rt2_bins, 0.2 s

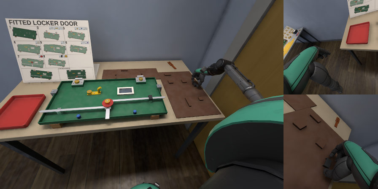R 459 -685 22, 0 0 -100, 97 -23 0, 25, tips 15 20 124, 15 74 125, 7 44 74, -10 41 66, -21 39 59. L 399 399 260, 1 -1 -100, -94 -34 -1, 96, tips 15 12 123, 21 -106 124, 4 -106 125, -13 -107 122, -28 -104 102. Base. Head -30 40. Camera 117 -42 499, 60 -38 -70, -49 -87 5

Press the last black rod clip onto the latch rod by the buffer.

0 128 128 124 128 128 128 190 128 128 128 128 128 128 128 128 128 128 128 128 128 128 128 128 128 128 128 128 128 0 128 128 128 128 128 128 128 128 128 128 128 128 128 128 128 128 128 128 128 128
